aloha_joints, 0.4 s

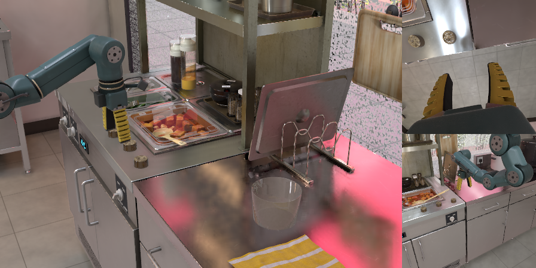R joints -12 -37 88 59 0 -109 8, 347 13 144, 3 1 -100, 8 -100 0, 74. Torso joints 397. Base. Camera -55 -1261 753, 42 81 -42, 89 -46 -1
[-0.211, -0.642, 1.535, 1.032, 0.001, -1.896, 0.133, 0.81, 0.397, 0.000, 0.000, 0.000]

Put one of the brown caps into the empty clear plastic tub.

[-0.432, -0.498, 1.483, 0.954, 0.001, -1.837, 0.181, 0.80, 0.397, 0.000, 0.000, 0.000]
